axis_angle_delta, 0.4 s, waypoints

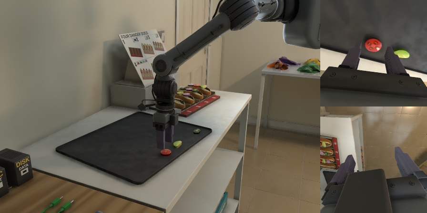R 391 -159 523, 0 0 -100, -50 -87 0, 94. L -72 707 50, 0 0 -100, 72 -69 0, 55. Base. Camera -1037 1004 529, 91 -26 -32, -28 -96 0

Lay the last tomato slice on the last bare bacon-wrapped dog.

right position: 0.0 0.1 0.0
left position: -0.2 -0.4 -3.3; rotation: 0.00 0.00 1.00 0.5; gripper: 5.1
base: 0.0 0.0 0.0
